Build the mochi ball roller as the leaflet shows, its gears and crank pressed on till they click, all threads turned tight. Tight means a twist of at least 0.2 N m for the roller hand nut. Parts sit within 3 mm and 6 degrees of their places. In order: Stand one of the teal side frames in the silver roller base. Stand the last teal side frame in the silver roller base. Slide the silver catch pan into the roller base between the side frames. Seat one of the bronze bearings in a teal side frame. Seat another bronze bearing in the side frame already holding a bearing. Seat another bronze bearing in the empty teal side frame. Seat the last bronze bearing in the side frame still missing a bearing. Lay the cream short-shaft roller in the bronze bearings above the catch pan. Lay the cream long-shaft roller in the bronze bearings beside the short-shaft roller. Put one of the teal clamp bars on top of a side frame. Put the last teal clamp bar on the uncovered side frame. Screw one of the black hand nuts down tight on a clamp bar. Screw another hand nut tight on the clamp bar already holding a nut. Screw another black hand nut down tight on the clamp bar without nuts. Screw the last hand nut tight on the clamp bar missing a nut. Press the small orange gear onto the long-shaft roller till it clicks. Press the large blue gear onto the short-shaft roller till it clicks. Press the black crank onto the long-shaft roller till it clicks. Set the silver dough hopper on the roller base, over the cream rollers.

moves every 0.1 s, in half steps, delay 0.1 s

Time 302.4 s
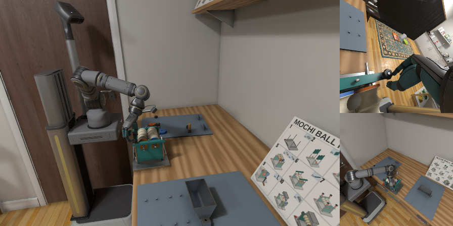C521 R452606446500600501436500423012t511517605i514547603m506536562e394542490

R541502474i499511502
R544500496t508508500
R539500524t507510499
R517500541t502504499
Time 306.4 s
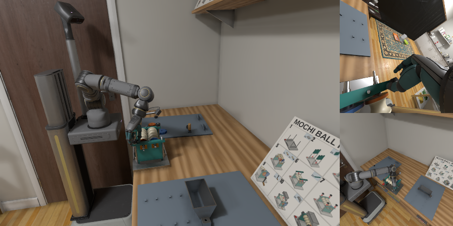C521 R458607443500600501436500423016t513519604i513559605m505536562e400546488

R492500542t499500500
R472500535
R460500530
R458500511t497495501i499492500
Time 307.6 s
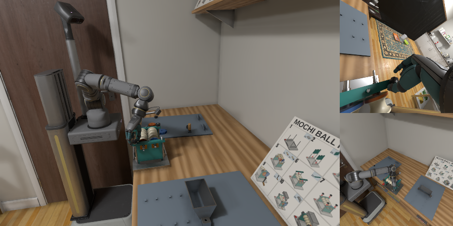C521 R458607443500600501436500423017t512518604i513559605m505536562e400546488

R492500539t500501500
R476500514t498499500
R471500498t497498500
R480498493
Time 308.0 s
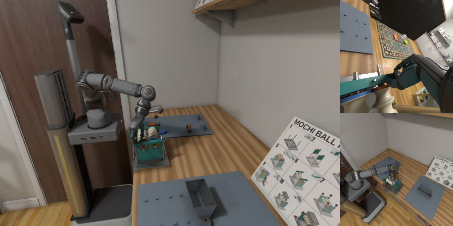C521 R457607447500600500436500423015t515522604i514563606m505536562e397544489

Ri499495499
Ri500498500
hold
Ri500501500
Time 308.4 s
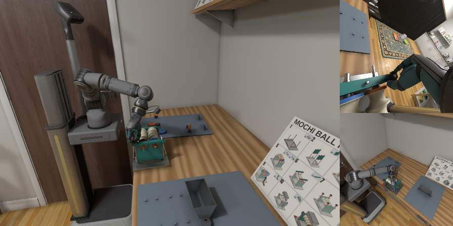C521 R456607446500600500436500423015t513520604i513559605m505536562e396544489

R500500500500496500500
R501500502500480500500
R500500500500460500500
R500500500500436500500
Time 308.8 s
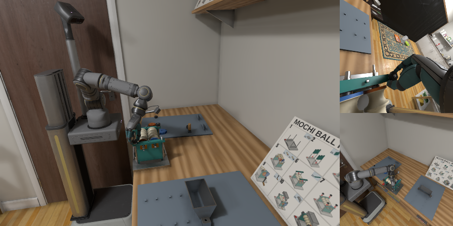C521 R456607446500600500445500416016t513520604i513560605m505536562e394543489

R500500500500420500500e430476510
R501500502500406500500
R501500502500402500500
R501500502499404498500e412504504
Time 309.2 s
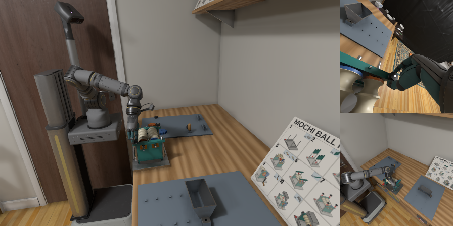C521 R455607446499600500497500400016t513520604i513560605m505536562e381539491

R500500500499408498500
R500500500499420498500
R499498498500432500500
R502500499500450500500
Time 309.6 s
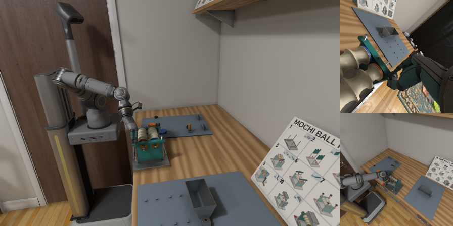C521 R455607446499600500548500412016t513520604i513560605m505536562e368542491

R502500499500468500500
R502500499500484500500
hold
R501500502502498499500
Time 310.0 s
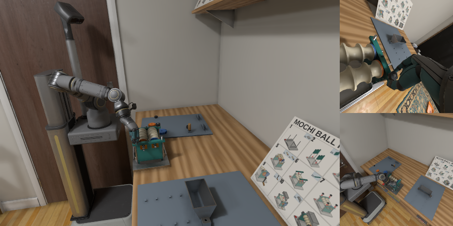C521 R455607446499600499560500420016t513520604i513560605m505536562e364545490

hold
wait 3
R503500501
R503502501
hold
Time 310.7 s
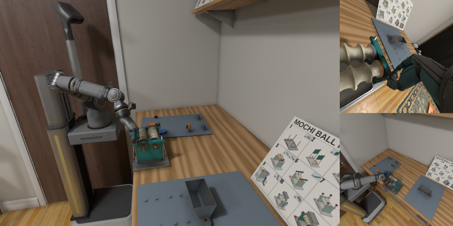C521 R455607446500600500560500420016t513520604i513560605m505536562e364545489

R503500501
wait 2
Rt500505500i500496500
R500496500
Ri500496500
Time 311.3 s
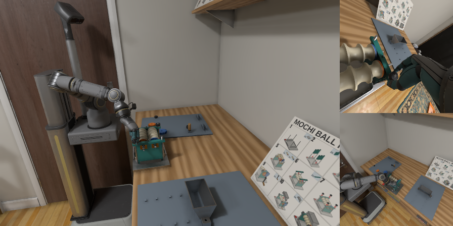C521 R455607446500600500560500420013t513522605i513557605m506536562e364545489

Rt500501500i500499500
Rt501515496i502485496m500500499
Rt503529488i505472488m500500497
Rt505538479i507464479
Rt504537480i507465480m500500497
Rt504538480i507464480m500500497
Ri507464479
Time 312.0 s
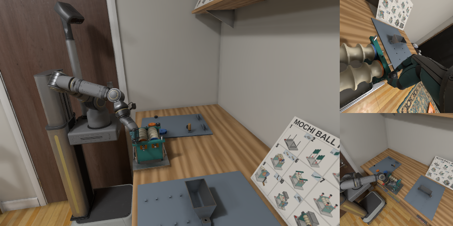C521 R455607446500600500560500420009t513524604i513555605m506536559e364545490

Rm500500497
hold
hold
R503498501t504538479m500500498
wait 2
R503498501500522500500m500501499
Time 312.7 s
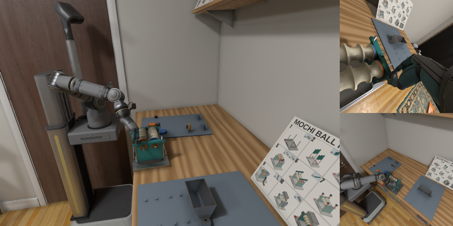C521 R455607446500600500560500420009t513524604i513555605m506536554e364545489

R503498501500544500500
R503498501500558500500
R502498499498558501500e549476509
R502498499498556501500
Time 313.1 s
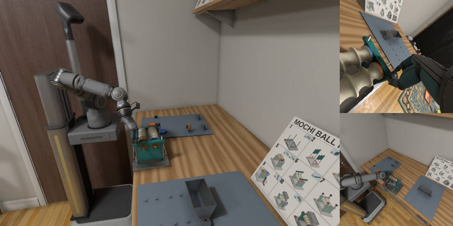C521 R456607446500600500538500407009t509525604i514555605m506537553e371540492

R500498500500552500500
R499496498500548500500t513537480
R497496499500544500500
R497496499501538502500t517537480i505465480
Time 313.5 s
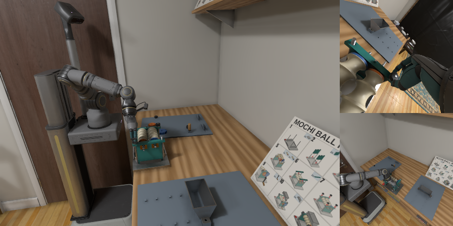C521 R456607446500600500507500400008t504525603i515554605m506537553e379539492

R498498501501530502500
R498498501501518502500
Rt518538479i505466480
hold
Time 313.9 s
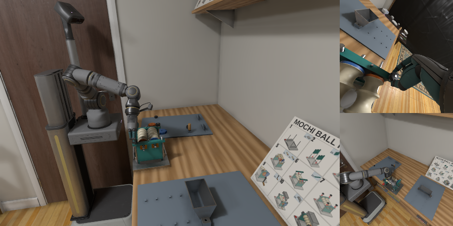C521 R456607446500600500490500400008t504525603i515554605m506537553e383539492

hold
R498498501500518500500t519538478
R498498501500536500500
R498498501500542500500
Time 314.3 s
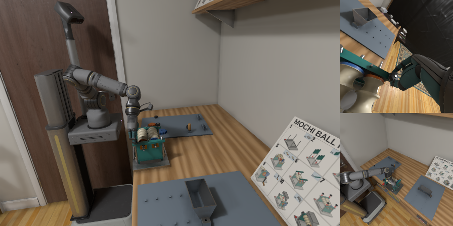C521 R456607446500600500484500401008t506525604i515554605m506537553e385539492

R499498503501536502500
R499498503501522502500t519539477i506466480
hold
R499498503500504500500
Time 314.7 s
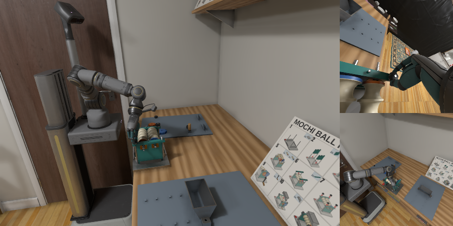C521 R456607446500600500466500406009t507525604i515554605m506537553e389540491

hold
hold
Rt515532486i504473487
Rt506511497i500490497
Rt500499500i500501500
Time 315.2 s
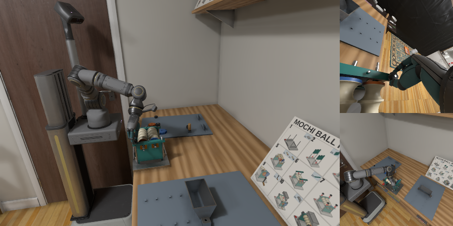C521 R456607446500600500465500406010t507524604i514555605m506537553e389540491

Rt500499500i500501500
Rt501498500i500501500
Rt501498500i500501500
Rt502495500i500503500m500500501
Rt503496500i499505500m500499505
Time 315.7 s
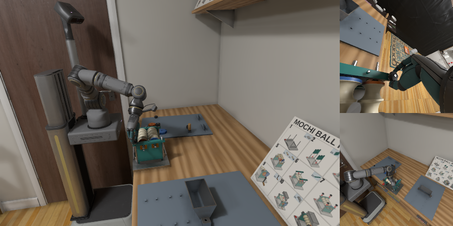C521 R456607446500600500464500407014t507521604i514558605m506537553e389540491

Rt504498500m500500505
Ri499501500m500500505
Rt502501500i499498500m500500505
hold
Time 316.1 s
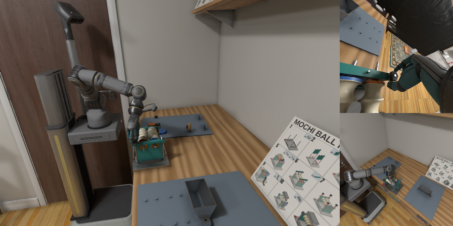C521 R456607446500600500464500407019t511518604i513562605m506537559e389540491

Ri500498500
Rt501500500
R500496500t501497500i500503500
R500480500
R502460503e496494505
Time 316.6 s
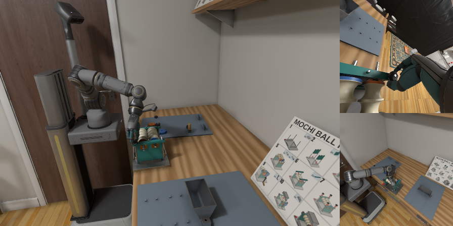C521 R455606446500600500465500407019t512518604i513561605m506537562e389539491

R511440519500498500500
R522432543501496502500
R537442580502494503500
R548462611502492503500
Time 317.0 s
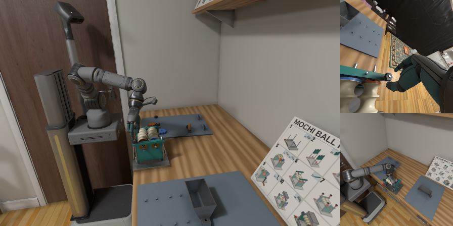C521 R458596451499600500466500406021t513516604i512563605m506537562e390536495

R549486633500490504500
R547502641500488504500
R542512644502486503500e538494522
R537516645502486503500e541498518
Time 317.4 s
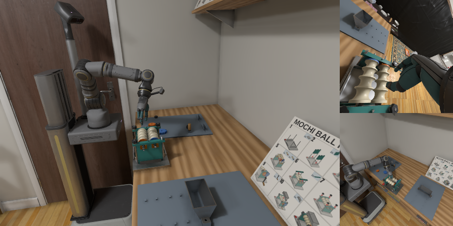C521 R467594475497600500472499404021t513516604i512563605m506537562e396533500

R532522643502486503500e546502520
R528524641501484502500e550502522
R525528640503484501500
R522530638502482499500
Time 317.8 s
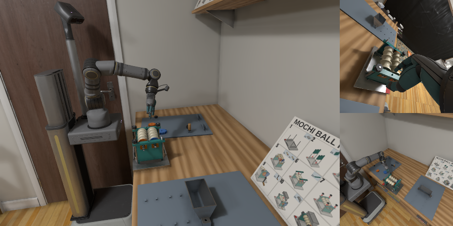C521 R472598501496600500482499402021t513516604i512563605m506537562e405534504

R519532637502482499500
R515534634500480500500
R511534635502480499500e562520536
R507536632502480499500e561524538
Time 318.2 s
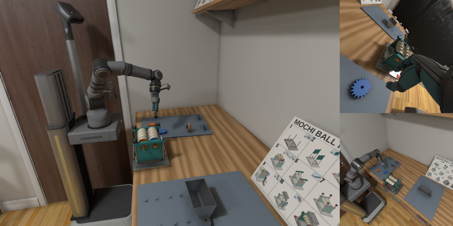C521 R476604525496600499493499400021t513516604i512563605m506537562e416536511

R503538630502478499500e562526543
R499540630501476497500e559526551
R494544630502474496500e555528556
R491546628502474496500e552532562
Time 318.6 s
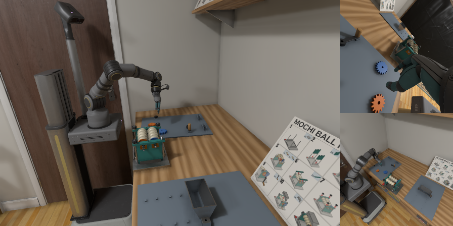C521 R477611550497600499508499400021t513516604i512563605m506537562e428541520

R483550627502472496500e548534567
R476552622502470496500e543534570
R470554612502470499500e535532565
R467552595502472499500e527530558
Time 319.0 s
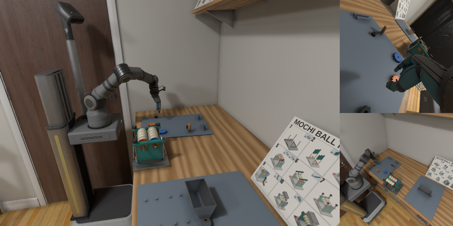C521 R474620573499600499525499403021t513516604i512563605m506537562e436547532

R468544569502480499500e519526545
R475532545502488499500
R486518520
hold
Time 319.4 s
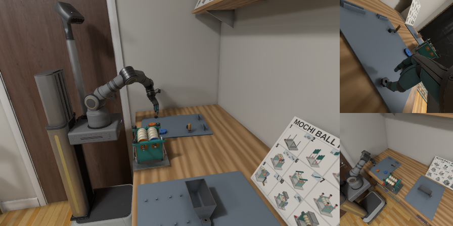C521 R469628585500600499536499407021t513516604i512563605m506537562e439551539

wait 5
R499500498
hold
hold
hold
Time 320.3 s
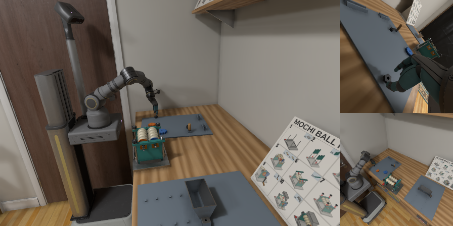C521 R468628585500600500537500407021t513516604i512563605m506537562e439551539

R501510497
R501522497
R499530498
R499530498
R499524498
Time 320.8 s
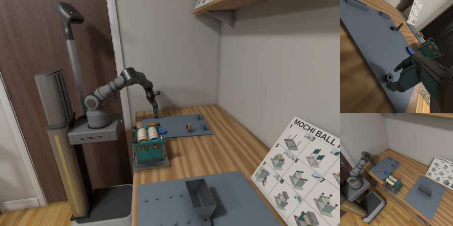C521 R468632585500600500537500407021t513516604i512563605m506537562e440553540

R502516499
R502508499
hold
hold
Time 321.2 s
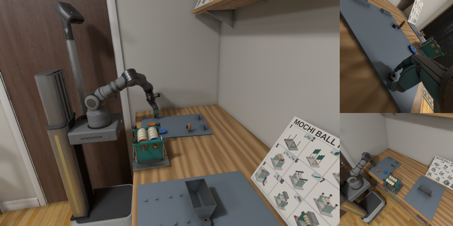C521 R468635585500600500537500407021t513516604i512563605m506537562e440554540

hold
Rt500505500i500495500
hold
Ri500494500
Rt500503500i500494500
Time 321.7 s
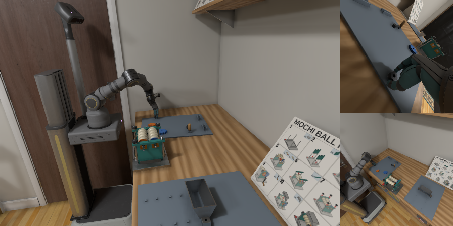C521 R468635585500600500537500407015t513520604i513559605m506537562e440554540

Rt500503501i500494500
Rt500499500i500498499
Rt500505499i501494498
Rt501511497i502489497m500500497
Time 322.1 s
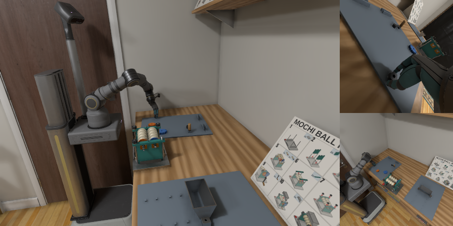C521 R468635585500600500537500407014t513520605i513556605m506537562e440554540

Rt501514496i502488496
hold
Rt501514496i502487496m500500497
Rt501513497
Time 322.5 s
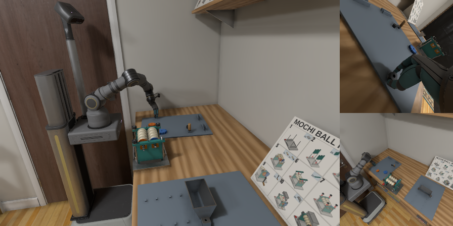C521 R468635585500600500537500407011t513522604i513555605m506537559e440554540

Rm500500497
hold
Rm500500497
hold
R500490496499498498500
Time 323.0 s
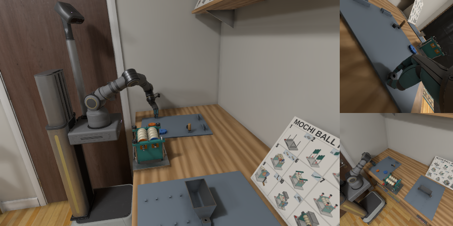C521 R468635585500600500537500407011t513522604i513555605m506537554e440554540

R500474493496494498500m500501498
R504456475489490493500
R509442448478486485500
R515436422469482479500
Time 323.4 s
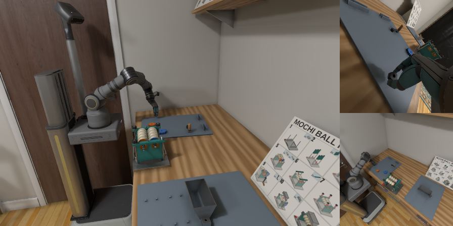C521 R469629581504600493541492409012t513522604i513555605m506538553e437549538

R518436404464480474500e457446469
R521440393463482473500e452446465
R524446389463484473500e448448465
R526448386466484473500e442448467
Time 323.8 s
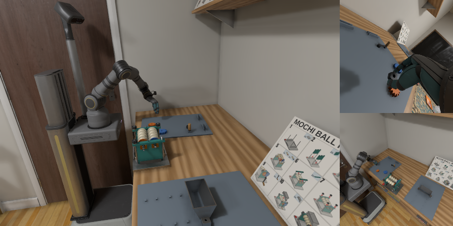C521 R473617562523594473548465419012t513522604i513555605m506538552e429539532

R525452384470484476500e435450468
R527456383474486476500e429452469
R525460384478486478500e424456477
R526464386483486482500e419458487
